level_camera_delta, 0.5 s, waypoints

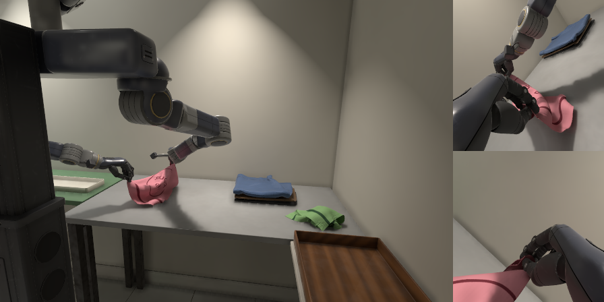R -276 338 1280, -15 79 60, -19 -61 77, 0, tips 16 50 120, 23 59 126, 4 56 124, -12 52 122, -27 55 109. L -417 351 1031, 34 90 29, -69 45 -57, 0, tips 13 -54 118, 25 -50 123, 4 -59 126, -13 -51 122, -27 -53 109. Base. Camera 1259, 0 21 98, 100 -2 0

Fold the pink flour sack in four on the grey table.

R464532505507499501500t503523486i497479491m500493497r500501500l500500500 L460536509500500500500t506481488i495512494m501513494r500499500l500500500 B501500500
